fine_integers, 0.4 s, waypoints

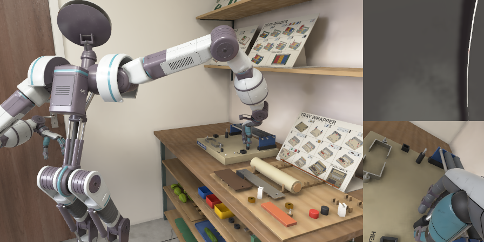R 441 -769 906, 3 2 -100, 95 31 3, 27, tips 21 34 153, 30 82 154, 5 82 154. L 154 340 845, -36 -28 -89, -25 95 -19, 93, tips 21 -1 153, 30 -115 154, 6 -115 154. Base. Camera -1045 -810 1397, 93 27 -24, 28 -96 -2
44119,-76923,90612,18395,25358,541,2723,2129,3405,15319,3032,8175,15444,547,8161,15404,15423,34019,84451,2933,-26971,3411,9295,2149,-135,15314,2982,-11484,15446,596,-11455,15444,0,0,0

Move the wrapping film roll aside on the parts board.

43759,-77041,96117,18396,25360,542,2629,2124,3470,15315,3032,8157,15446,547,8154,15386,15419,34033,84446,2932,-26972,3414,9302,2171,-163,15273,2977,-11457,15413,593,-11477,15445,6,10,1
